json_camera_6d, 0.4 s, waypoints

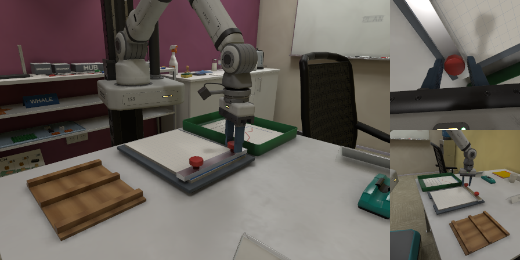R 104 39 690, -1 95 32, -32 -31 89, 41. Base. Camera 318, 1 -95 -32
{"arm": {"position": [0.104, 0.039, 0.690], "rotation": [-0.946, 0.098, -0.309, -0.324, -0.309, 0.894], "gripper": 0.041}, "base": [0.000, 0.000, 0.000]}

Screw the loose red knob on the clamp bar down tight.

{"arm": {"position": [0.105, 0.039, 0.690], "rotation": [-0.468, 0.281, -0.838, -0.884, -0.155, 0.441], "gripper": 0.022}, "base": [0.000, 0.000, 0.000]}
